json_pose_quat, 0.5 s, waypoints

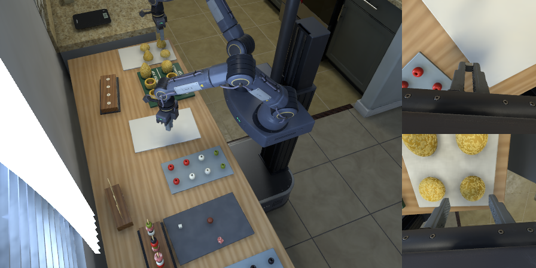R 349 -642 95, 0 0 -100, -1 -100 0, 66. L 519 53 111, 0 0 -100, -71 -70 0, 12. Base. Camera 721 954 1191, -23 -58 -78, -93 37 0
{"right": {"position": [0.349, -0.642, 0.095], "rotation": [0.002, -1.000, 0.004, -0.001], "gripper": 0.066}, "left": {"position": [0.519, 0.053, 0.111], "rotation": [0.000, 0.923, -0.385, -0.001], "gripper": 0.012}, "base": [0.000, 0.000, 0.000]}

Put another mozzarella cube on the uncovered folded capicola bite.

{"right": {"position": [0.347, -0.651, 0.088], "rotation": [0.000, -1.000, 0.004, -0.001]}, "left": {"position": [0.453, -0.136, 0.111], "rotation": [0.004, 0.828, -0.561, -0.001], "gripper": 0.011}}
